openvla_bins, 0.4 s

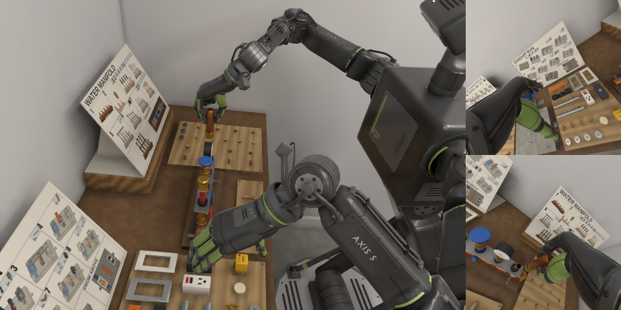R -68 -109 1004, -9 76 64, -100 -10 -2, 17, tips 15 29 124, 24 59 126, 7 63 126, -10 43 56, -22 41 51. L -4 175 608, -8 77 64, 99 1 11, 96, tips 15 12 123, 21 -106 124, 4 -106 125, -13 -107 122, -28 -104 102. Base. Camera 1635, 8 -77 -64

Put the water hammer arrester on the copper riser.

129 147 123 128 128 128 6 128 128 128 128 128 128 128 128 128 128 128 128 128 128 128 128 128 128 128 128 128 255 128 128 128 128 128 128 128 128 128 128 128 128 128 128 128 128 128 128
